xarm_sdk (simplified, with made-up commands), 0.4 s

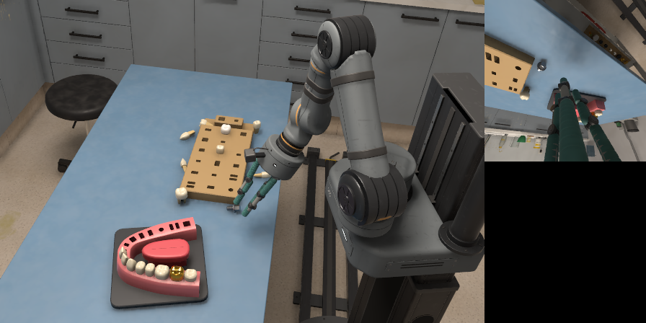R 335 -110 938, 45 3 -89, -77 51 -38, 30. Base. Camera 505 818 1869, -13 -76 -64, -99 12 5
arm.set_servo_cartesian([335.1, -109.9, 937.5, -157.2, 14.6, -117.7])
arm.set_gripper_position(198)
base.move(0.0, 0.0, 0.0)

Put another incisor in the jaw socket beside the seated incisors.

arm.set_servo_cartesian([280.7, -193.8, 923.7, -162.2, 32.0, -145.9])
base.move(-0.1, 0.0, 0.0)
